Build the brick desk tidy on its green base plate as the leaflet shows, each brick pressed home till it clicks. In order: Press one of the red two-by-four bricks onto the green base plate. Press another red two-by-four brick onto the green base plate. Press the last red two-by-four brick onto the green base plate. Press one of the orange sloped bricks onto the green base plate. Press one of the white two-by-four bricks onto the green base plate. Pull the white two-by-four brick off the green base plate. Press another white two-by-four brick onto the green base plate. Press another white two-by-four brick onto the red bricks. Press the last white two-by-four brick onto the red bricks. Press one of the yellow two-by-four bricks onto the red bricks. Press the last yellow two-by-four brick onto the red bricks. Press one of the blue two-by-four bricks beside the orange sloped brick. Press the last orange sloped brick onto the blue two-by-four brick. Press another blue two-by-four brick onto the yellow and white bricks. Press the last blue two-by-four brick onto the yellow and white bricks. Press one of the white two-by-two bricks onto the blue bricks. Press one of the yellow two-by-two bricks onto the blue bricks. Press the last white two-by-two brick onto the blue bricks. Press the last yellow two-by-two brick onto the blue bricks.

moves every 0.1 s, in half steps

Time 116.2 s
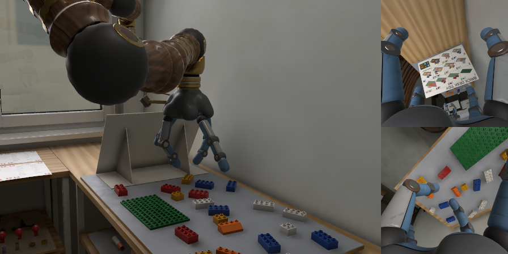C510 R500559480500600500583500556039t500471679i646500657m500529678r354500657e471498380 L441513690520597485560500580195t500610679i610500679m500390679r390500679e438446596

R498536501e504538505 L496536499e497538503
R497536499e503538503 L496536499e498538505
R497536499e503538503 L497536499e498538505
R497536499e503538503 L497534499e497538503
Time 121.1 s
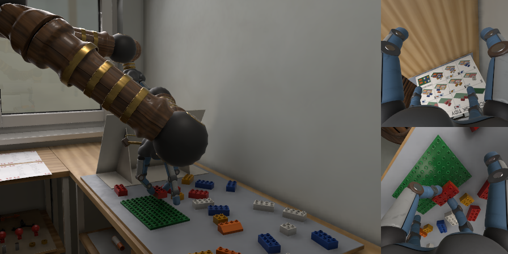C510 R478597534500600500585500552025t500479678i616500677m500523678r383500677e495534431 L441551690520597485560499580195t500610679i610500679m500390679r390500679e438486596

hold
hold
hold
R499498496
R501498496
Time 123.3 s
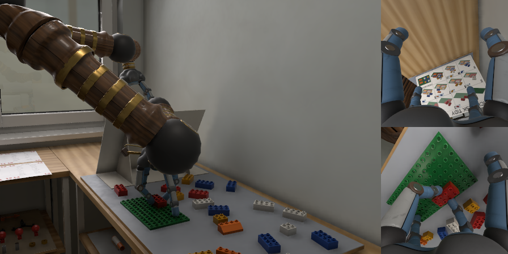C510 R478605532500600500586500551024t500480677i616500677m500523677r384500677e492538429 L441551690520597485560499580195t500610679i610500679m500390679r390500679e438486597

hold
hold
R500512500t500519489m500472484
R500506500t500507497m500490496
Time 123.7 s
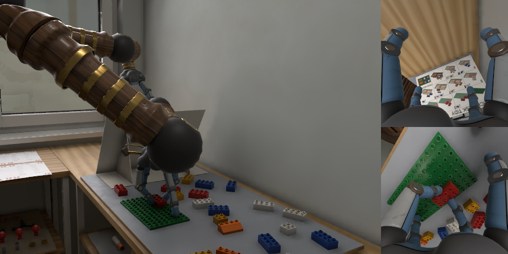C510 R478604532500600500586500551024t500479677i616500677m500523677r384500677e493537429 L441551690520597485560499580195t500610679i610500679m500390679r390500679e438486597

R499502498t500499500m500500501
R497496499m500501500
R497480499t500499499m500501499
R494460502t500499499m500502499
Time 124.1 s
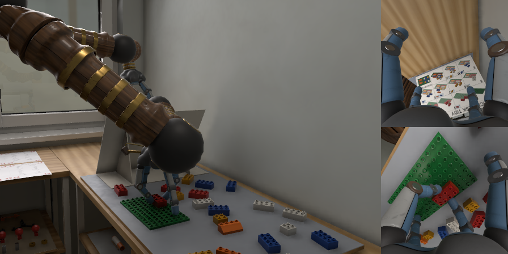C510 R478603532500600500586500551030t500477678i616500677m500526678r384500677e493537429 L441551690520597485560500580195t500610679i610500679m500390679r390500679e438486596

R481446513t500495500i505500497m500504500r495500497
R462444530500502500500i516500491r484500491e510486547
R439464549500504500500t500496501i517500490m500502501r483500490e502496571
R422488566500506500500t500498501i516500490r484500490e493504589
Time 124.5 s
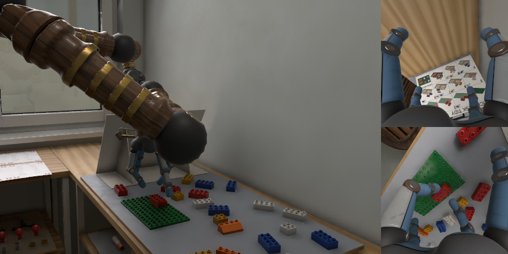C510 R470592539500600501587500550038t500472678i629500670m500529678r371500670e495535439 L441551690520597486560499580195t500610679i610500679m500390679r390500679e438486596

R413500571500506500500i515500489m500500501r485500489e501486599
R413502571500506500500i512500491r489500491e497482601
R418508567500506500500i508500493r493500494e480500592
R424514561503506501500r496500497e469512579
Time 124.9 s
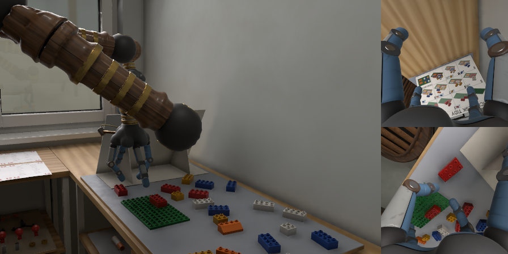C510 R451593555500600499589500545039t500471679i645500659m500529679r356500660e492534461 L441551690520597485560500580195t500610679i610500679m500390679r390500679e438486596

R446526540503504501500i501500499
R473534520i503500497
R489524506i503500497
R497508499i505500496r498500498
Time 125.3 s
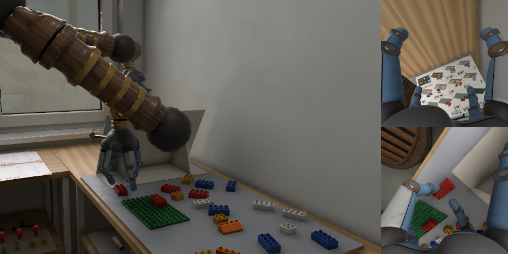C510 R443599562500600500590500544039t500471679i642500662m500529679r356500659e488537468 L441551690520597485560500580195t500610679i610500679m500390679r390500679e438486596

R501500497502500499500
Ri505500496
Ri504500497
R498502494500502500500i502500498
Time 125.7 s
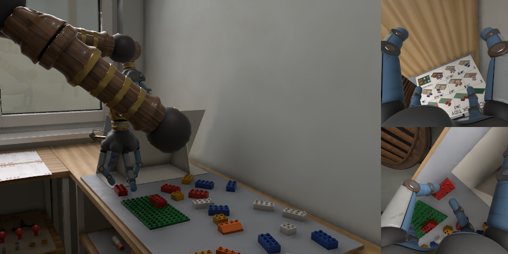C510 R444599562500600500590500544039t500471679i646500658m500529679r356500659e488537468 L441551690520597485560500580195t500610679i610500679m500390679r390500679e438486596

R499508490500504500500
R499518490500504500500
R497524492500504500500
R499522496
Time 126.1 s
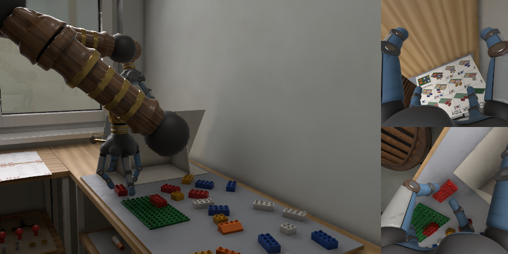C510 R443603561500600500591500541039t500471679i644500659m500529679r356500659e486539466 L441551690520597485560500580195t500610679i610500679m500390679r390500679e438486596

R499514498t500503500i502500498m500498500r498500498
Rt500505500m500495500
Rt500505500
R501496497t500505500m500495500
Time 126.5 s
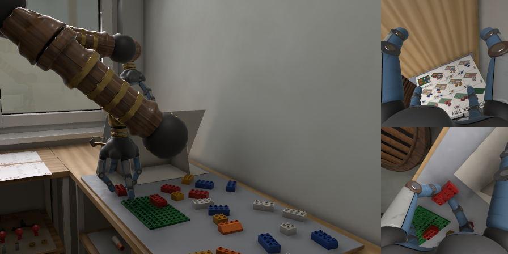C510 R443605561500600500591500541031t500475679i643500660m500526679r356500660e486540466 L441551690520597485560500580195t500610679i610500679m500390679r390500679e438486596

R501492497t500504500m500495500
R499476498t500509495i501500499m500486493r499500499e510488505
R500458494t500518489i497500502m500472483r503500502e514482504
R510440475500498500500t500521487i493500505m500469479r507500505e523478486
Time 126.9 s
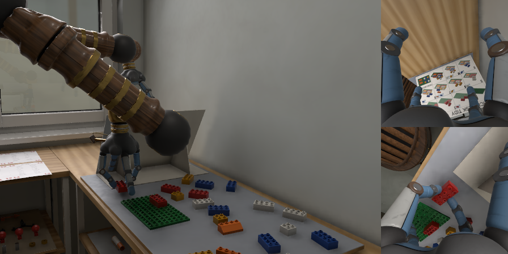C510 R444600560500600500591500541026t500478678i641500662m500523678r359500662e488538466 L441551690520597485560500580195t500610679i610500679m500390679r390500679e438486596

R524434453500494500500t500519489i492500506m500472482r508500506
R540452427500490500500t500521487i495500504m500469480r505500504
R551478405500490500500t500523486i498500501m500468479r502500501e531488402
R556500400498490501500e525488391
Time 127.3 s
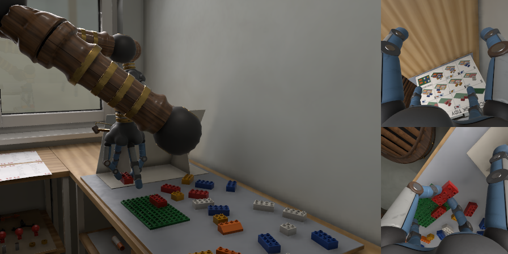C510 R452590546500600501589499546025t500478678i629500671m500523678r370500671e494534451 L441551690520597485560500580195t500610679i610500679m500390679r390500679e438486596

R552514407498488501500r500500499e516490397
R534528435498492501500i502500498r498500498e506498426
R517538464e497504461
R505526485497498499500e497504486
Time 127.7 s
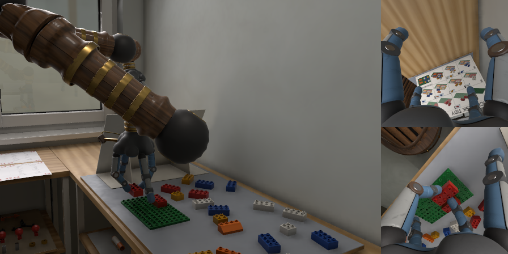C510 R460596532500600501586500551025t500478678i623500674m500523678r377500675e496534434 L441551690520597485560500580195t500610679i610500679m500390679r390500679e438486597

hold
R497500499
hold
R499502498
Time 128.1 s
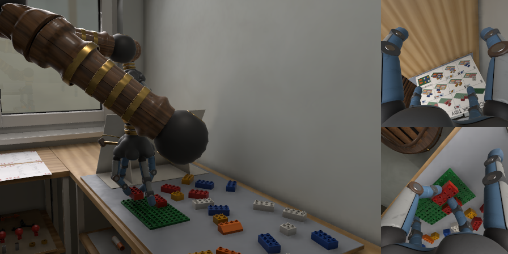C510 R460597531500600500586500552025t500478678i623500675m500523678r377500675e495534434 L441551690520597485560500580195t500610679i610500679m500390679r390500679e438486596

R501512504500502500500
R501522508
R499526504
R499522496
